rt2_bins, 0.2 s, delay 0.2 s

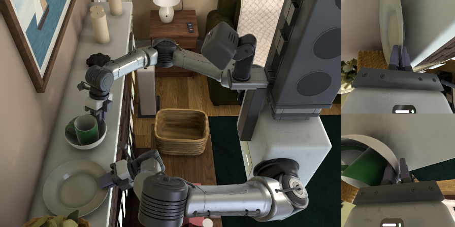R 617 -137 1474, 15 26 -95, -48 -82 -30, 13. L 570 117 1448, 92 20 -34, -34 -7 -94, 5. Base. Camera 361 632 2383, -1 -66 -75, -100 1 0

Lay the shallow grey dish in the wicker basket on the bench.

0 128 128 136 128 127 128 255 128 128 134 128 128 128 255 128 128 128
